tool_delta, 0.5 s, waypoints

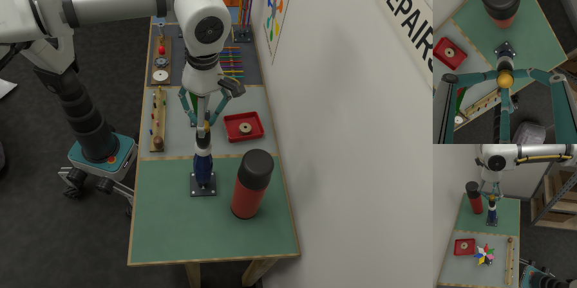R -10 575 428, 0 100 0, -89 0 -45, 26, tips 0 -19 199, 18 10 198, -16 9 199. Base. Camera 911, 3 84 54, 100 -4 0

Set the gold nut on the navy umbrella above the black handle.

R501500501500500482488t500499500i501500500m499500500 B500500500
